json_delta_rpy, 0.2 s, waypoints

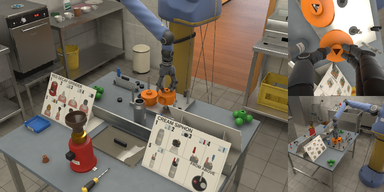R 424 -743 193, 2 0 -100, 29 96 1, 31, tips 0 -27 177, 15 26 178, -15 27 178. Base. Camera 1578 -1929 1192, -64 55 -54, 65 76 -1

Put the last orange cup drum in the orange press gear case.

{"arm": {"position": {"x": -0.2, "y": 0.4, "z": -17.0}, "rotation": {"roll": -0.2, "pitch": -0.3, "yaw": 0.0}, "grip": 0.11, "thumb": {"thumb_x": 0.0, "thumb_y": 22.1, "thumb_z": -8.3}, "index": {"index_x": 0.0, "index_y": -16.3, "index_z": -5.3}, "middle": {"middle_x": 0.0, "middle_y": -18.3, "middle_z": -6.6}}}
